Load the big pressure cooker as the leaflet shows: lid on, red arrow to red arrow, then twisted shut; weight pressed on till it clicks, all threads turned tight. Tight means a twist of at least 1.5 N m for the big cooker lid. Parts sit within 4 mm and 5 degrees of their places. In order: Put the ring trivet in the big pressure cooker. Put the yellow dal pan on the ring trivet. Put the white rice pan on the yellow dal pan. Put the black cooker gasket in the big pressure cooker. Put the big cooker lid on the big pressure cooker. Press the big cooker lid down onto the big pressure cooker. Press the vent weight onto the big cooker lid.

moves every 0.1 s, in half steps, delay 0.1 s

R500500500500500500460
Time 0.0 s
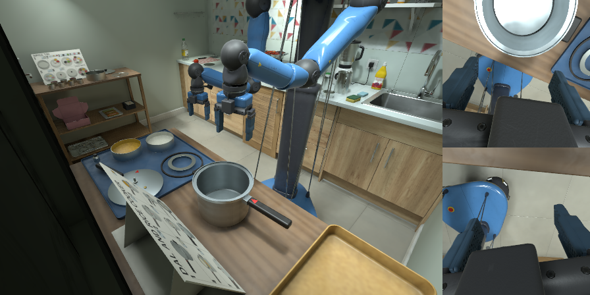C532 R468620519499600500416500554094e538587547 L507583404500600500416500554094e570548447

R506506489500498500460 L510508499
R513514470500494500460 L525522494499496501500
R523524446500488500500 L550538490496494504500
R533534425500484500469 L571550486496492504500
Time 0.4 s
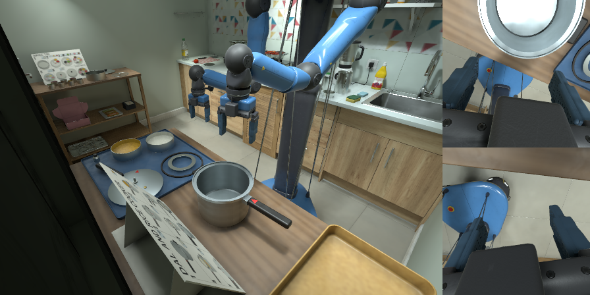C532 R469622515500600500414500552076e539587547 L510586403499600499415500553094e572551448

R539540414500482500500 L586554488494492503500
R540542410499482501500 L592550491494492503500
R533536422497486500500 L593546495496490504500
R524526442499488499500 L595542499497490503500
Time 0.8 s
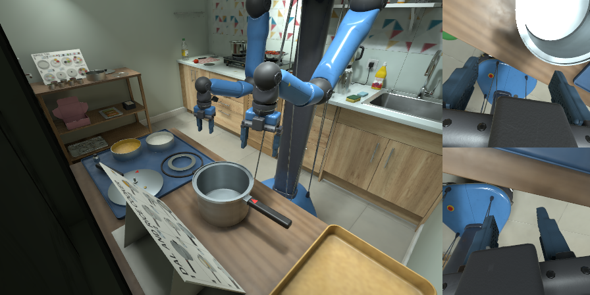C532 R478632494499600501408499539052e538587546 L532599401495600494411499546094e590569453

R513516465 L596538500497492500500
R506506486 L598534502497492500500
L600530502497490500500
L602526503497490500500
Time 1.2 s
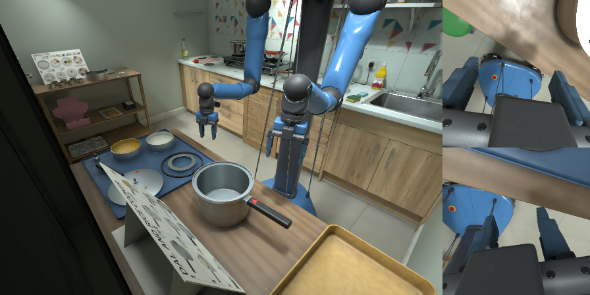C532 R480634490500600500407500536052e537587545 L554607401495600492408499540094e606578461

L603524505500490500500
L602522506501492499500
L602520506501492499500
L603518508501490499500
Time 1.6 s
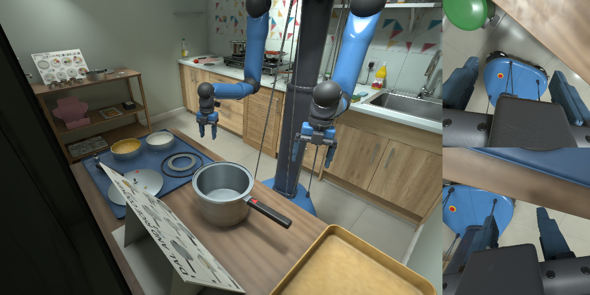C532 R480634490500600500407500536052e537587545 L577611402495600492406498534094e619584470

L603516508501490499500
L605514506500492497500
L606512508500492497500
L605512509503490497500
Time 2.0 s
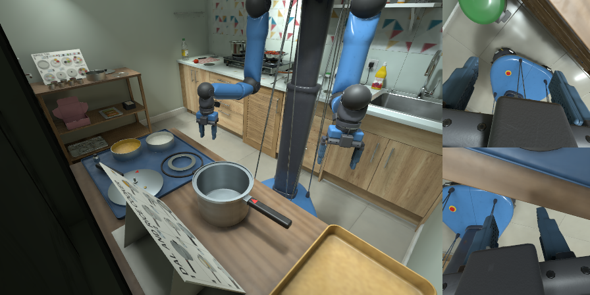C532 R480634490500600500407500536052e537587545 L600615404496600492404498527094e627586478

L605512509503490497500
L605512509501490496500
L605512509501490496500
L605512509501492496500
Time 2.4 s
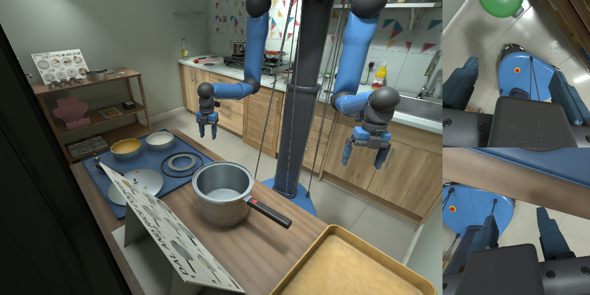C532 R480634490500600500407500536052e537587545 L623617406498600493402499520094e631587485

L605514509501492496500
L603518510499490496500
L588518509499492496500
L566514505500494497500
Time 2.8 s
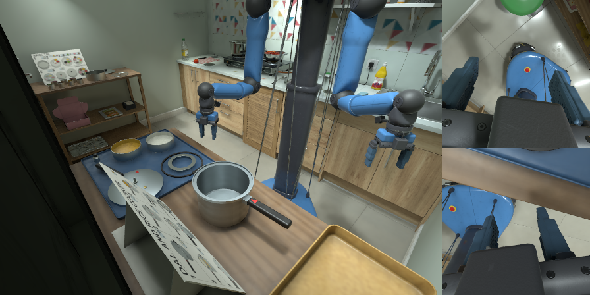C532 R480634490500600500407500536052e537587545 L644621408500600493401501514094e631587488

L540508503500496497500
L516504501
hold
hold
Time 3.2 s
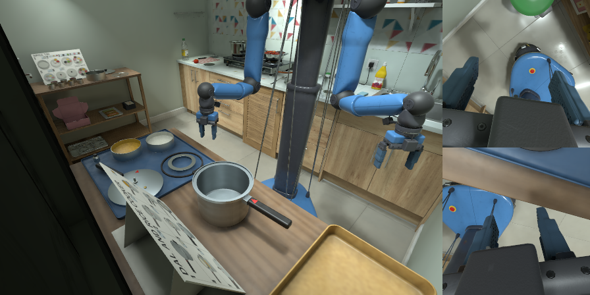C532 R480634490500600500407500536052e537587545 L650622409501600493401502512094e632587488

hold
B502499500
B507497501
R500500500500498500500 B514495503
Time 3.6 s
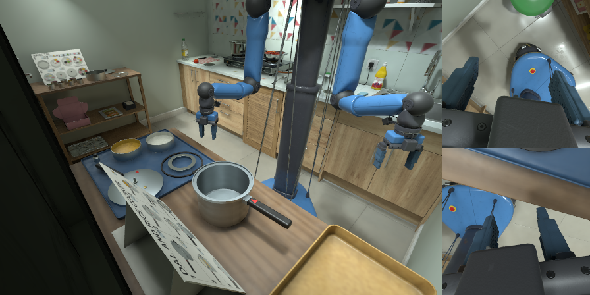C532 R479634489499600500407499536052e536587544 L649622409501600493401502512094e630587487

L496500496 B521493504
B527491504
B532489505
B535487506
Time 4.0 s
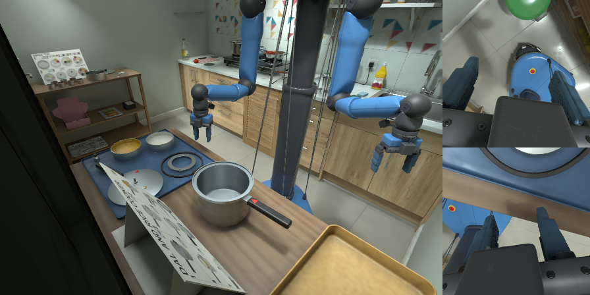C532 R472634482499600500406499534052e530587539 L642622403501600493401502511094e625587482

B536487506
B535487506
B534488506
B532489505
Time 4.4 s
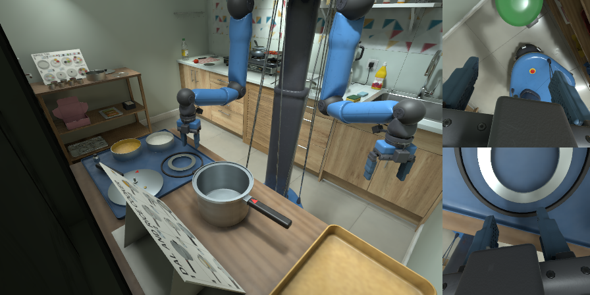C532 R459634469500600500405500533052e517587527 L631622393502600493400502509094e612587472

B528490504
B523492504
B517494503
R503498503 B509497502
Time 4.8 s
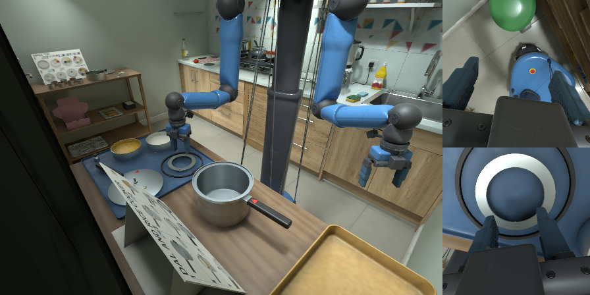C532 R450634459500600500405500531052e506587518 L623622386502600493400503507094e603587464

hold
hold
hold
hold
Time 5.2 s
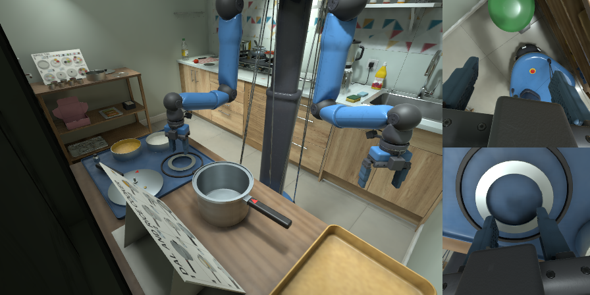C532 R450634459499600500405500531052e504587516 L623622386502600493400502507094e601587463

hold
hold
hold
hold
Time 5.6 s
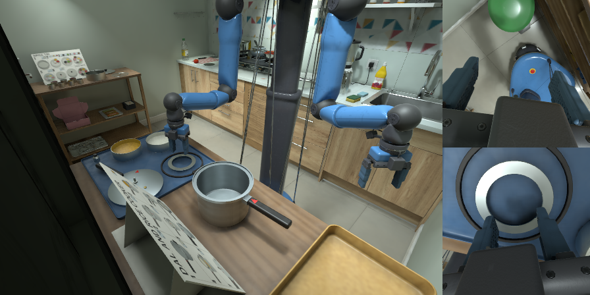C532 R450634458500600500405500531052e504587516 L623622385502600493400502507094e601587463

hold
R503512500
R503530500
R503548500
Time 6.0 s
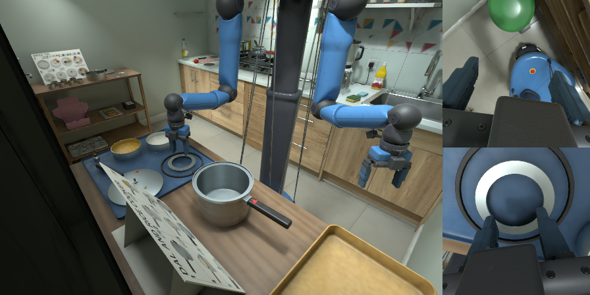C532 R450636458500600500405500531052e504587516 L623622385502600493400502507094e601587463

R501558499
R501550499
R501536501500500500531
R501520501
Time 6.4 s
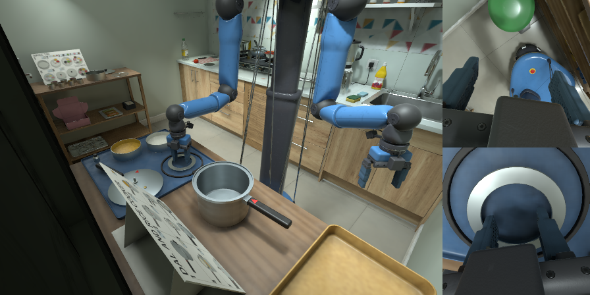C532 R450647458500600500405500531052e505587517 L623622385502600493400502507094e601587463

R500508500
R500502500
hold
hold
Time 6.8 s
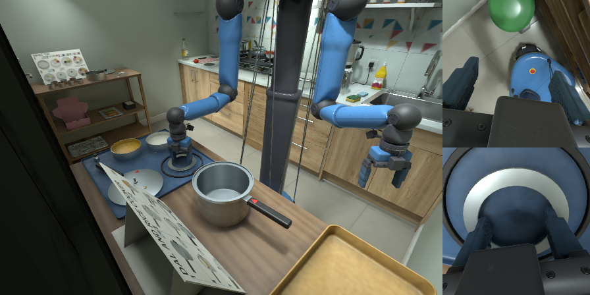C532 R451649458500600500405500531071e505587517 L623622385502600493400502507094e601587463

R500500500
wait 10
R500478500
R500452494
R503436468
R505428439
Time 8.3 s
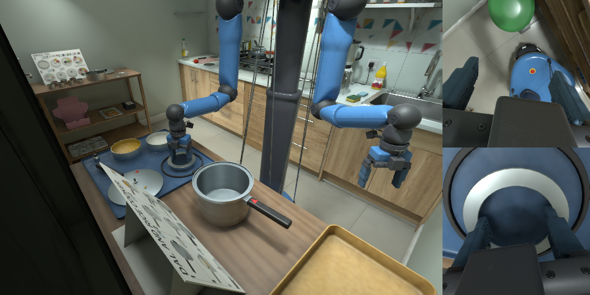C532 R451642457500600500405500531071e504587515 L623622385502600493400502507094e601587463

R503428422
R503434414
R503438411
R506438411
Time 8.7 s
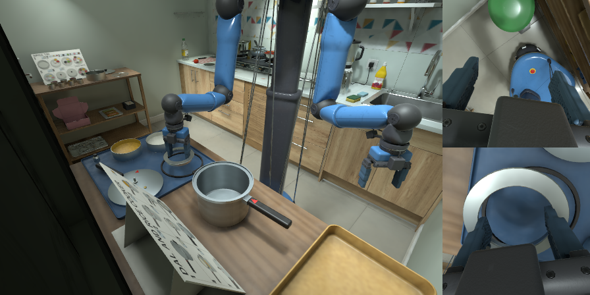C532 R452627439499600500405499531071e496584502 L623622385502600493400502507094e601587463

R514442412
R522446410
R537454413
R553464415
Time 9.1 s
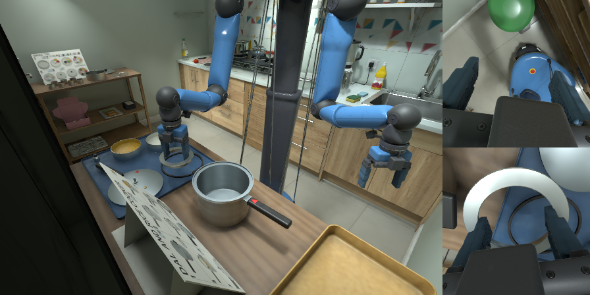C532 R454616422500600501405499531071e491580489 L623622385502600493400502507094e601587463

R569476424
R583486433
R592498447
R597504455
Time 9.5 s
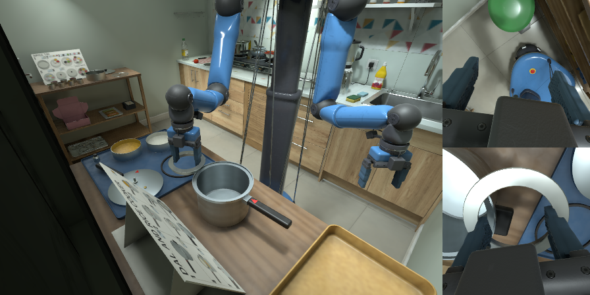C532 R472611403499600501405499531071e495575476 L623622385502600493400502507094e601587463

R600508461
R595510465
R576510474
R555506483
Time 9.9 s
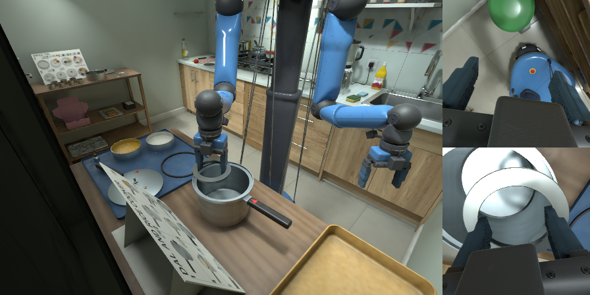C532 R493613395499600500405499531071e503573472 L623622385502600493400502507094e601587463

R529502490
R509500498
hold
hold
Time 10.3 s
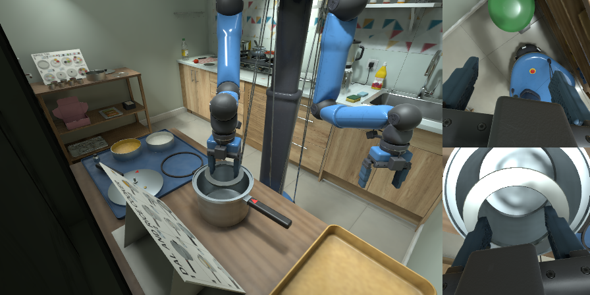C532 R498614393500600500405499531071e504573471 L623622385502600493400502507094e601587463

hold
R497516500
R497536500
R496558501
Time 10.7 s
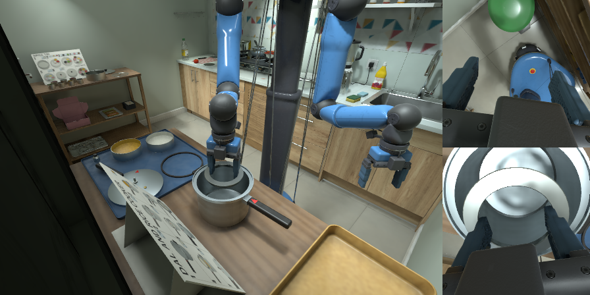C532 R498616393500600500405500531071e504573472 L623622385502600493400502507094e601587463

R494572500
R496580498
R497582500
R499580501
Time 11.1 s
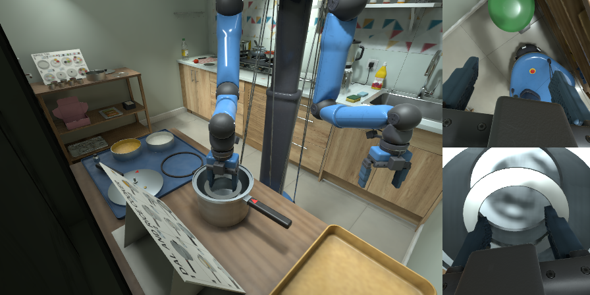C532 R497630393500600501405500531071e504574472 L623622385502600493400502507094e601587463

R500574500
R500558500
R500540500
R500518500
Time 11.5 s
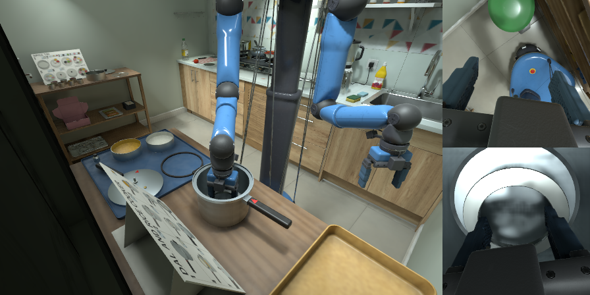C532 R497648393500600501405500531071e503573471 L623622385502600493400502507094e601587463

hold
hold
R501500501500500500490
R500500500500500500490
R500500500500500500490
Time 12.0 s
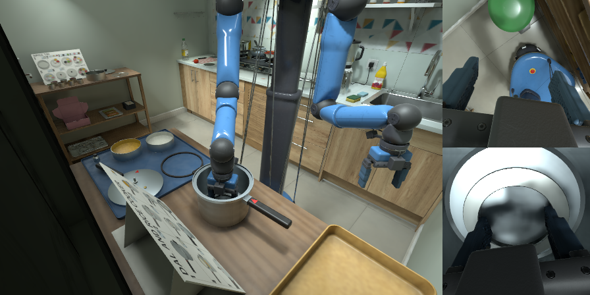C532 R497649393500600500405500531071e503573471 L623622385502600493400502507094e601587463

hold
hold
hold
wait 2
R500478500500500500497
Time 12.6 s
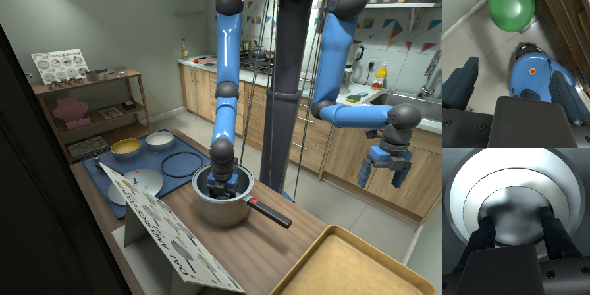C532 R497649393500600500405500531061e503573471 L623622385502600493400502507094e601587463

R500450500
R500422500
R501402501
R501394501500500500466
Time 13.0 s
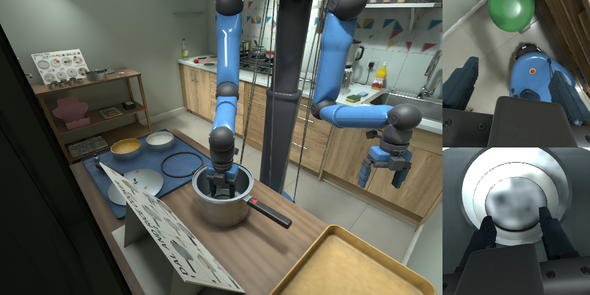C532 R497633393500600500405500531058e504574473 L623622385502600493400502507094e601587463

R496396504
R473416521
R447440540
R426464556500500500500
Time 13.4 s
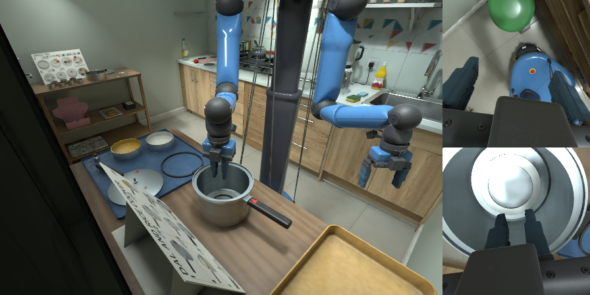C532 R491614397500600499405500531024e502575475 L623622385502600493400502507094e601587463

R415482564499500501500
R413498568
R413504568499500501500
R414510566
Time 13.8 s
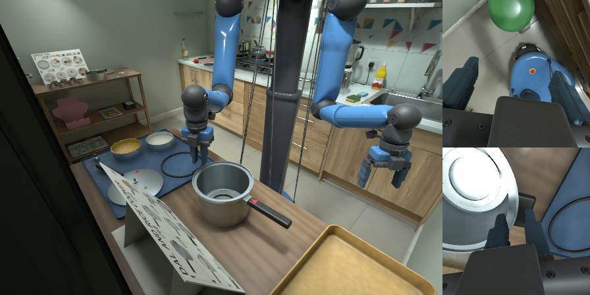C532 R475612410499600498405500531024e498578483 L623622385502600493400502507094e601587463

R416514568
R416516568
R416516568
R416518568
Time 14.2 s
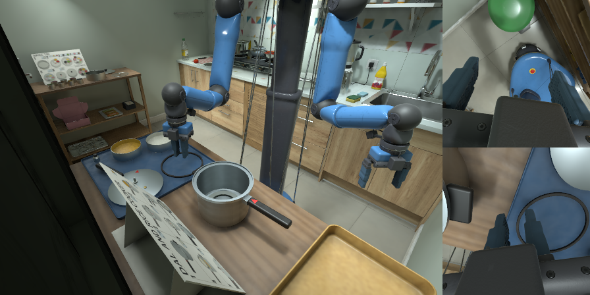C532 R454616427499600497405500531024e493582494 L623622385502600493400502507094e601587463

R417518567
R419520568
R416520568
R416518568
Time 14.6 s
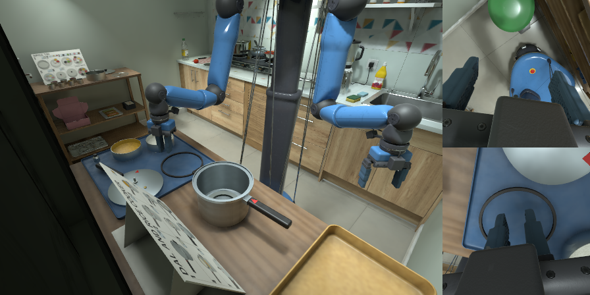C532 R438620440499600497405500531024e490583498 L623622385502600493400502507094e601587463

R417518567
R417518567503500500500
R417518569
R417518569
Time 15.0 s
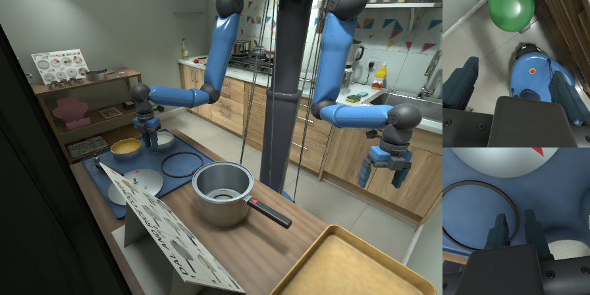C532 R419624455500600498405501531024e484582501 L623622385502600493400502507094e601587463

R417518567
R417518567504500502500
R422518565
R436514552
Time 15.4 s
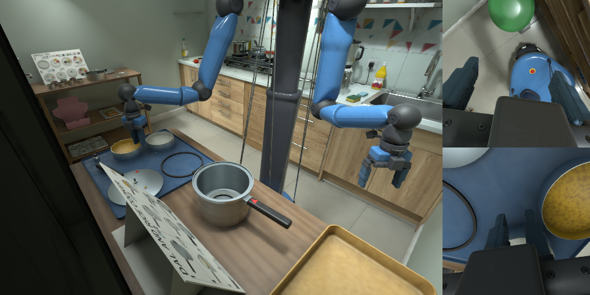C532 R401628470500600500405500531024e475579503 L623622385502600493400502507094e601587463

R454510536
R476504519
hold
hold
